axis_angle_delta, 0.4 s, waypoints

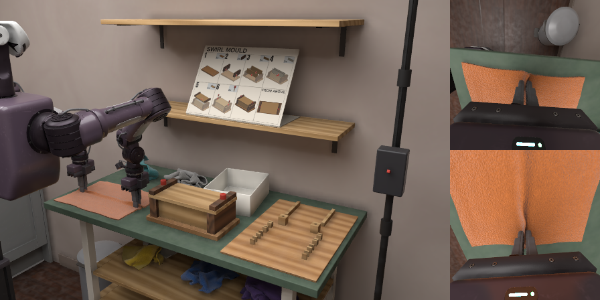R 488 -91 876, 0 0 -100, 100 -3 0, 4. L 498 212 876, 0 0 -100, 100 -3 0, 4. Base. Camera -702 -1145 1588, 84 46 -30, 48 -88 0

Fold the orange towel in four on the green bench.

right position: 0.3 -0.1 2.5; rotation: 0.34 0.89 0.29 0.3; gripper: 0.0
left position: 0.3 0.1 2.4; rotation: 0.44 0.57 0.70 0.3; gripper: 0.0
base: 0.0 0.1 0.0
